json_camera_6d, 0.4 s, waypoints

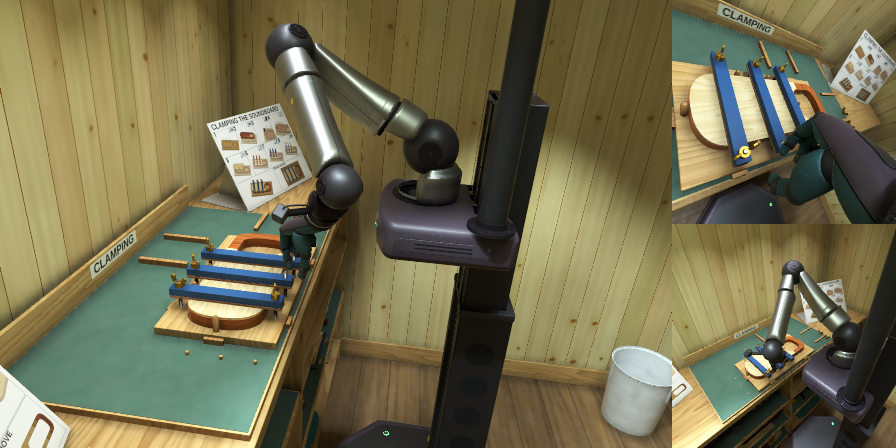R -81 88 1037, -4 91 41, -59 -35 73, 16, tips 15 25 124, 16 67 125, 7 43 74, -10 40 66, -21 40 59. Base. Camera 647, 5 -91 -41
{"arm": {"position": [-0.081, 0.088, 1.037], "rotation": [-0.807, 0.211, -0.552, -0.590, -0.353, 0.726], "gripper": 0.016, "thumb": [0.015, 0.025, 0.124], "index": [0.016, 0.067, 0.125], "middle": [0.007, 0.043, 0.074], "ring": [-0.010, 0.040, 0.066], "little": [-0.021, 0.040, 0.059]}, "base": [0.000, 0.000, 0.000]}

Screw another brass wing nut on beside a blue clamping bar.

{"arm": {"position": [-0.072, 0.040, 1.196], "rotation": [-0.880, 0.166, -0.445, -0.474, -0.382, 0.794], "gripper": 0.016, "thumb": [0.015, 0.025, 0.125], "index": [0.015, 0.068, 0.125], "middle": [0.006, 0.043, 0.074], "ring": [-0.010, 0.040, 0.067], "little": [-0.021, 0.039, 0.059]}, "base": [0.000, 0.000, 0.000]}
